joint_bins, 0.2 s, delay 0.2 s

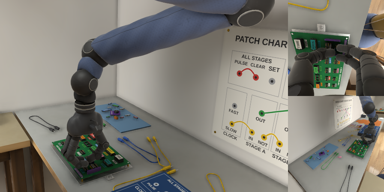R joints 73 64 -115 138 -66 -35 20, 370 -322 40, 0 0 -100, -74 67 0, 1, tips 0 -13 159, 15 10 160, -15 10 160. Torso joints 841. Camera -346 -635 507, 94 18 -30, 20 -98 4

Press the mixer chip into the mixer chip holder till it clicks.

128 128 128 128 128 128 128 0 128 128 128 128 128 128 128 128 128 128
